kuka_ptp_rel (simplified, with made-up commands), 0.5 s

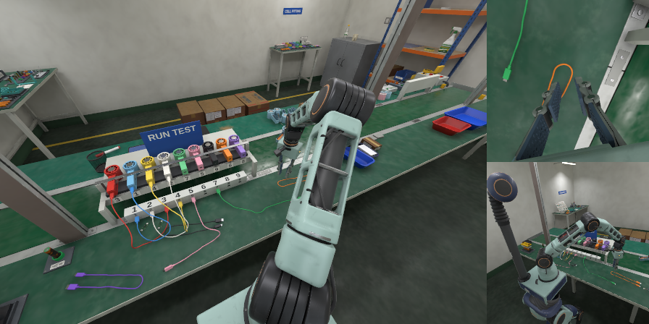R joints 51 50 20 83 -19 50 34, 485 -353 74, 0 1 -100, 86 50 1, 27. Torso joints 324. Base. Camera -5 100 717, 67 -32 -67, -43 -90 0

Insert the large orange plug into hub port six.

PTP_REL {A1 5.15, A2 12.48, A3 -4.58, A4 -27.89, A5 4.84, A6 13.60, A7 8.98}
